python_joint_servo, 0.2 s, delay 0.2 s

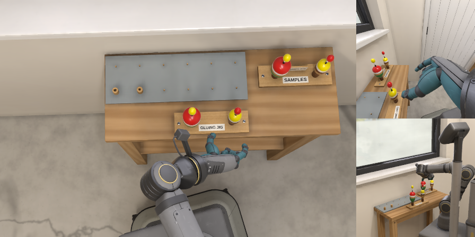R joints -12 -33 -3 133 124 -87 -24, 308 -137 235, 56 -39 -73, -57 -82 0, 41, tips 13 3 105, 13 76 105, 6 37 62. Torso joints 443. Camera 187 6 1318, 18 -5 -98, -27 -96 -1
arm.servo_j([-0.203, -0.576, -0.044, 2.314, 2.169, -1.510, -0.413])
arm.gripper.move(0.041)
arm.move_thumb(0.013, 0.003, 0.105)
arm.move_index(0.013, 0.076, 0.105)
arm.move_middle(0.006, 0.037, 0.062)
torso.move(0.443)

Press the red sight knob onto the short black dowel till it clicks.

finish()
